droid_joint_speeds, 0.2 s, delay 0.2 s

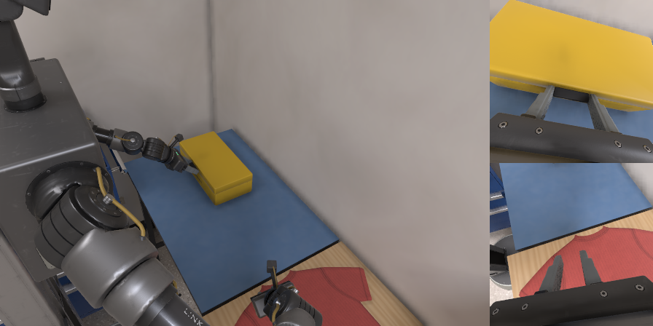R joints 40 61 -77 104 -32 -4 30, 435 -277 156, 24 57 -79, 97 -17 17, 30. L joints 1 43 -34 94 -3 -36 54, 507 387 89, 70 0 -71, 0 -100 0, 60. Torso joints 930. Base. Camera 88 -672 1072, 41 64 -65, 85 -52 3

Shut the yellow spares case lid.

[0.00, 0.00, 0.00, 0.00, 0.00, 0.00, 0.00, 0.72, 0.00, 0.00, 0.00, 0.00, 0.00, 0.00, 0.00, 0.49, -0.001, 0.000, 0.000, 0.00]
